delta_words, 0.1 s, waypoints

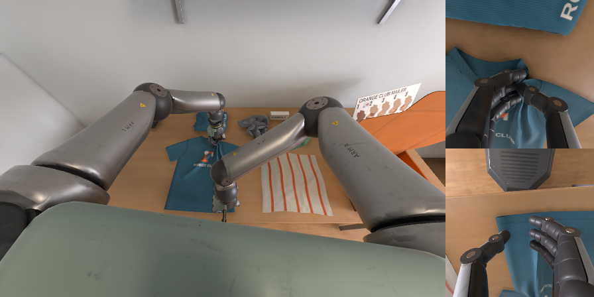R 11 700 143, 0 100 0, -100 0 -1, 30, tips 0 -24 145, 23 23 147, 0 23 147, -23 23 147. L -36 726 514, 0 100 0, 100 0 0, 0, tips 0 3 141, 23 0 142, 0 -12 146, -23 -3 143. Base. Head 7 57. Camera 1565, 0 84 54, 100 0 0

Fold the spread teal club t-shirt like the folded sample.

R right 10 down 4 tipaway 0 open 3t500499500i500500500m500501500r500500500 L down 1 tipaway 0t500483490i500505498m500516494r500506497 E500500
